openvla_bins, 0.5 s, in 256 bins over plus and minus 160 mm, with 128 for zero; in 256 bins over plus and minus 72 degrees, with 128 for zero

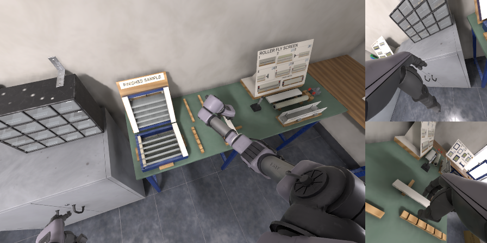R 249 -28 964, 4 52 85, 95 -29 13, 37, tips 15 21 124, 23 73 125, 5 73 125, -11 41 66, -27 38 59. L -378 378 554, 0 53 85, 74 57 -35, 96, tips 15 12 123, 26 -105 124, 5 -106 125, -16 -106 122, -40 -102 103. Base. Head -48 58. Camera 887, 0 -53 -85

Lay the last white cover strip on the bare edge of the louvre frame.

156 121 142 128 128 128 98 128 128 128 128 128 128 128 128 128 128 128 128 128 128 128 128 128 128 128 128 128 255 128 128 128 128 128 128 128 128 128 128 128 128 128 128 128 128 128 128 128 128
